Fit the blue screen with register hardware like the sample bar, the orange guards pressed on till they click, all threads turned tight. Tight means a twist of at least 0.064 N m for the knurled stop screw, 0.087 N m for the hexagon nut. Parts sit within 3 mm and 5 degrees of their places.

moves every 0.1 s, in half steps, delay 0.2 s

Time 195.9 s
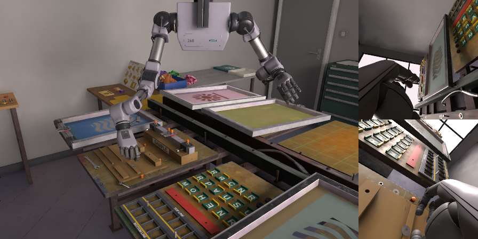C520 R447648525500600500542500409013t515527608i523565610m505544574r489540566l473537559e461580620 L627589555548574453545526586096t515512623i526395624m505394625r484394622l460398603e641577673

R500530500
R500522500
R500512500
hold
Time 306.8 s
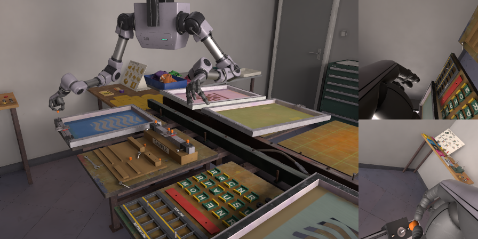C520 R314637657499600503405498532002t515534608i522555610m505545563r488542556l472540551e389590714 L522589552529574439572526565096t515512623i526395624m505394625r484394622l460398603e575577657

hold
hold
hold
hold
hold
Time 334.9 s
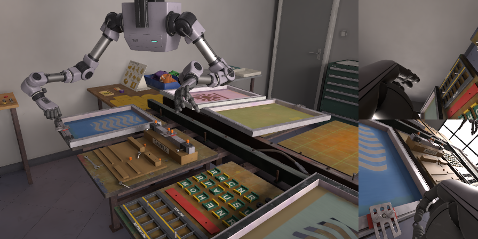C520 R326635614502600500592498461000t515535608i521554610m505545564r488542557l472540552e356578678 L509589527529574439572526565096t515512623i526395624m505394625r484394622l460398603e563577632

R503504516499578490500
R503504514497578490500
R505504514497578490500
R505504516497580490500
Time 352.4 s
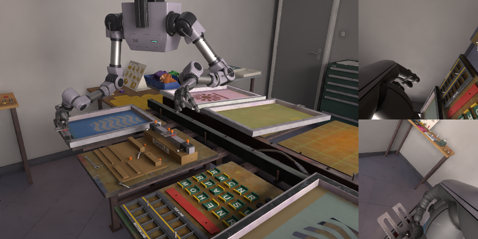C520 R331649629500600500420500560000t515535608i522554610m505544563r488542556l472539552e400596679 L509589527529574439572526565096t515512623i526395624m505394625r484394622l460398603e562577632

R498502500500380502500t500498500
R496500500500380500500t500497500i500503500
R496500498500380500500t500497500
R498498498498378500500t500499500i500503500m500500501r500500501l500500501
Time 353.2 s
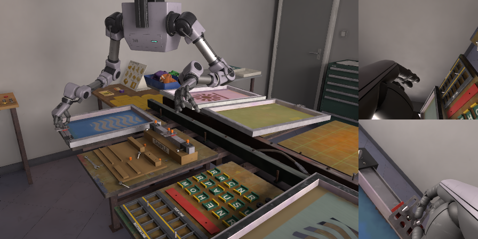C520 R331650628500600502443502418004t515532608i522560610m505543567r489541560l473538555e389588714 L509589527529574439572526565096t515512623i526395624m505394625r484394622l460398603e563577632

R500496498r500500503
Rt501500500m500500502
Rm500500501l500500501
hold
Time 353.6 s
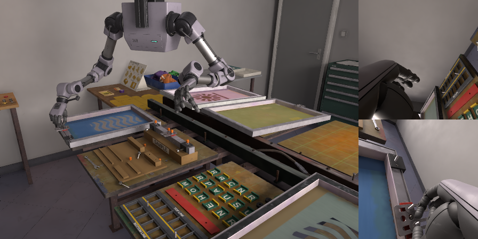C520 R331650627499600501482500402004t515533608i522560610m505544573r489540565l473537559e375582718 L509589527529574439572526565096t515512623i526395624m505394625r484394622l460398603e562577632

R500500500500498500500
R500500500500496500500t500503500i500497500
R498500500500490500500t500505500i500495500
R498500500500488500500
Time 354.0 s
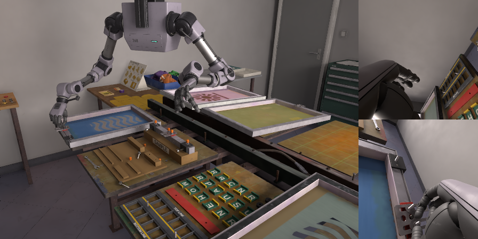C520 R331650627499600501483500401004t516533608i522560610m505544574r489540566l473537560e375582718 L509589527529574439572526565096t515512623i526395624m505394625r484394622l460398603e562577632

R498500500500494500500t500499500i500495500
R500500500500522500500t500499500i500499500
R500502502500568498500t500503499i500497498r500500499l500500499
R504502504500602498500t500505498i500497497m500500497r500500498l500500498
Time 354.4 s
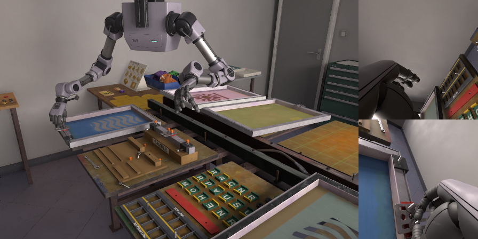C520 R330649627499600501487500401000t516535608i522555610m505544574r489540566l473537560e373581718 L509589527529574439572526565096t515512623i526395624m505394625r484394622l460398603e562577632

R504502504500618500500i499496497r500500497l500500497
R504502504502622502500t501505498i499495497m500500497r500500497
R504502504502622502500i500494497m500500497r500500497l500500498
R504502504502622502500t502506498i500493497m500500497r500500497l500500498
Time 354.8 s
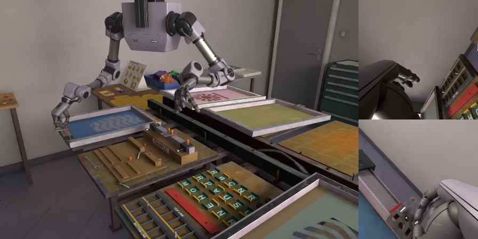C520 R330649628501600501426501433000t515535608i522555609m505544571r489540563l473537557e389588714 L509589527529574439572526565096t515512623i526395624m505394625r484394622l460398603e562577632

R504502502502624502500
R506502503502624500500t502508497i499492496m500500497r500501497l500500498
R506502501502624500500
R504502500502606500500t502509496m500500497r500501498l500501498
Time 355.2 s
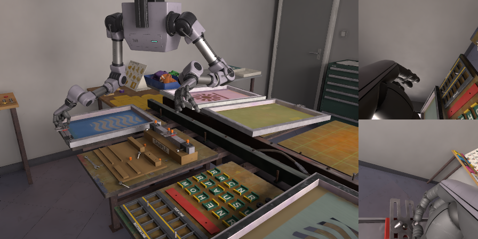C520 R331649629501600500401501512000t515535609i522555610m505544568r489540560l473537555e402595696 L509589527529574439572526565096t515512623i526395624m505394625r484394622l460398603e562577632

R504502500502562500500
R502502500502522500500m500501497r500501498l500501498
hold
hold
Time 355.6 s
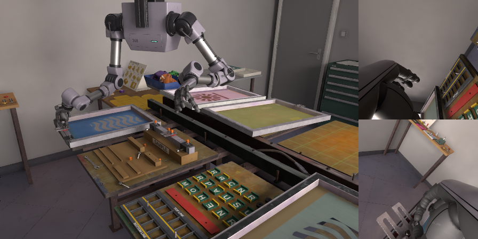C520 R332649629501600499424501565000t515535609i522555610m505544565r488541558l473538553e400596679 L509589527529574439572526565096t515512623i526395624m505394625r484394622l460398603e562577632

R500502500500496500500t501505497i499495497
R498502498500488500500t500501500i500499500m500500501r500500501
R496502498500454500500t500499500i500501500l500500501
R496502498500418500500
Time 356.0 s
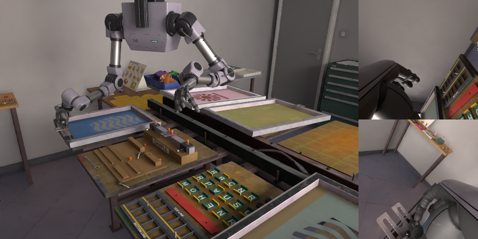C520 R332649629500600500424500565000t515535608i522555610m505545563r488542556l473539552e400596678 L509589527529574439572526565096t515512623i526395624m505394625r484394622l460398603e562577632

R498502502500398500500t500498500i500502500
R498502502500392500500t500498500i500502500
R496500498500392500500t500497500i500503500
R496498498498394500500
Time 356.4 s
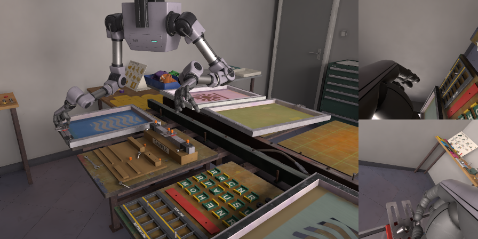C520 R331650629501600501401501514002t515533609i522556610m505545564r488542557l473539553e402596689 L509589527529574439572526565096t515512623i526395624m505394625r484394622l460398603e563577632

R496498498498392500500t500499500i500503500m500499502r500499502l500500501
R498498498498392500500t500501500m500499505r500499505l500499504
R500498496498394500500t501502500i500501500m500500506r500498506l500499505
R500498496498394500500m500500506r500499505l500499505
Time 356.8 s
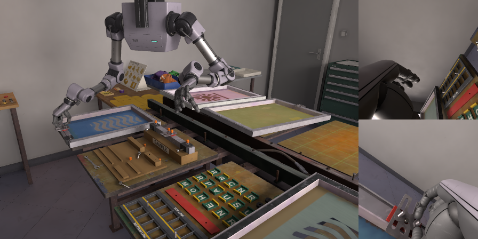C520 R330650628500600502418501443005t515531609i522559610m505544565r488542558l473539553e396592708 L509589527529574439572526565096t515512623i526395624m505394625r484394622l460398603e563577632

R498498498498392500500m500500505r500499504
R498496496498400498500
R500496496498434498500m500500502
R502496496498472498500r500500501
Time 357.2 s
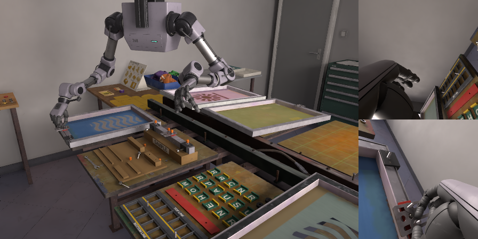C520 R330650628499600502478501402004t516533609i522560610m505544572r489540565l473537559e379584717 L509589527529574439572526565096t515512623i526395624m505394625r484394622l460398603e563577632

Rm500500501
R500500500
Rt500501500i500498500
Rt500505500i500495500
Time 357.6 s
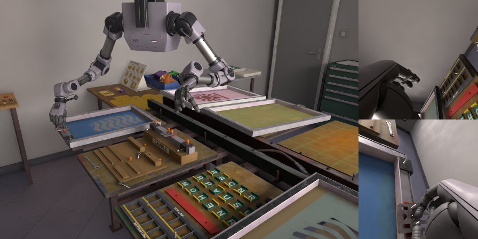C520 R331649627499600501498501400004t516533609i522560610m505544574r489540566l473537559e371580717 L509589527529574439572526565096t515512623i526395624m505394625r484394622l460398603e562577632

R500500500500502500500i500495500
R500500500500504500500t500499500i500495500
R502500500500514500500i500495500
R500502502500550500500t500502498i500497498
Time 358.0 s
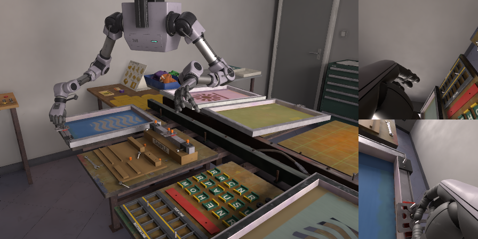C520 R330649627499600501497501400000t516536609i522556610m505544574r489540566l473537559e371580717 L509589527529574439572526565096t515512623i526395624m505394625r484394622l460398603e562577632

R500504504500588500500t501505498i500497497m500500497r500500498l500501498
R501504506500614500500r500500497l500500498
R503502506500624500500t501506498i500494497m500500497l500500497
R504502504500628502500t501506498m500500497r500500497l500500498
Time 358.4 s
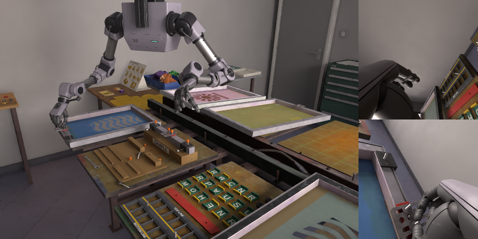C520 R330649628500600501457501410000t515535608i522555610m505544573r489540565l473538558e379584718 L509589527529574439572526565096t515512623i526395624m505394625r484394622l460398603e562577632

R504502504502628502500t501507497i499492496m500500497r500500497l500500498
R504502504502628502500m500500497l500500498
R504502504502628500500t501508497i499491495m500500497r500500497l500500498
R504502502502626500500
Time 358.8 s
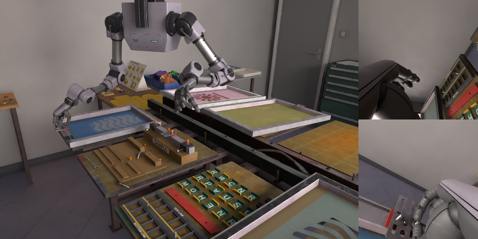C520 R331649629501600500403501477000t515535608i522555610m505544569r489540561l473538555e398593705 L509589527529574439572526565096t515512623i526395624m505394625r484394622l460398603e562577632

R506502501502626500500t501509496m500500497r500501497l500501498
R504502500504586500500
R502502500504538500500t502509496m500500497r500501498l500501498
hold
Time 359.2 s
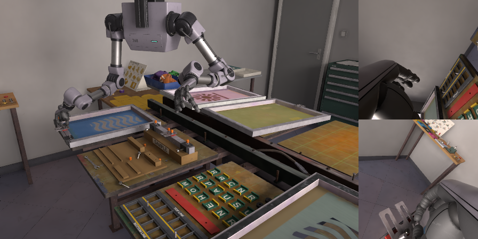C520 R332649629501600499420501560000t515535608i522555610m505544566r488540558l473538553e401596683 L509589527529574439572526565096t515512623i526395624m505394625r484394622l460398603e562577633

hold
R500502500500498500500t502508497i500492496m500501499r500501499l500501499
R500502498500488500500t501503499i500497498
R498502498500454498500t500499500i500501500m500500501r500500501l500500501
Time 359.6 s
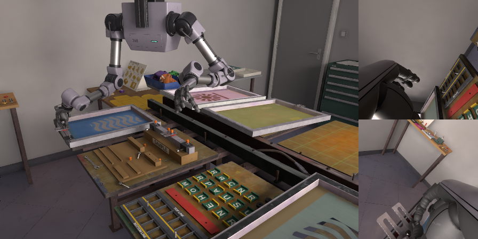C520 R332649629500600500425500566000t515535608i522555610m505544563r488541557l473539552e400596678 L509589527529574439572526565096t515512623i526395624m505394625r484394622l460398603e562577632

R496502500500418498500r500499501l500499501
R496502502500398500500t500498500i500501500
R498502500500394500500i500502500
R498500498498392500500t500497500i500503500
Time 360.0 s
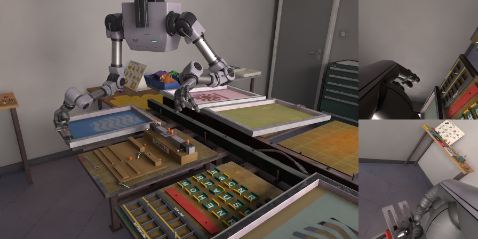C520 R331649629501600501405501533001t515534608i522556610m505544564r488541557l473539552e402596685 L509589527529574439572526565096t515512623i526395624m505394625r484394622l460398603e562577632

R496500498498394500500i500503500
R496498498498392502500t500499500
R498498498498392500500t500501500i500502500m500499505r500499504l500499503
R500498496498394500500m500499507r500499506l500499505
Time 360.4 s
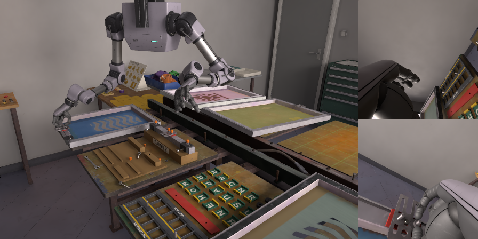C520 R331650628501600502409501459005t515532608i522559610m505544564r488541557l473539552e399593703 L509589527529574439572526565096t515512623i526395624m505394625r484394622l460398603e563577632

R498498496498392500500m500499507
R498498496498394500500m500500505r500500505l500500504
R500496496498398498500m500501503l500500503
R500494496496434498500m500501502
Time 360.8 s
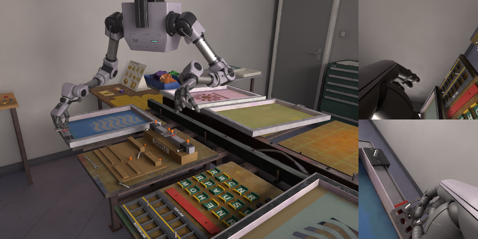C520 R331650628499600502460502408004t515533608i522560610m505543571r489540563l473538557e384586716 L509589527529574439572526565096t515512623i526395624m505394625r484394622l460398603e563577632

Rr500500501
Rm500500501
hold
Rt501502500i500498499
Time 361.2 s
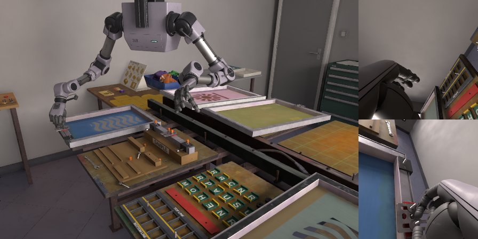C520 R331650627499600500498500400004t515533608i522560610m505544574r489540566l473538559e371580717 L509589527529574439572526565096t515512623i526395624m505394625r484394622l460398603e563577632

Rt500505500i499494499
R500502500500502500500
R500500500500504500500t500499500i500495500
R500500498500514500500t500499500i500500501
R500502500502550500500t501502498i500498498m500500499
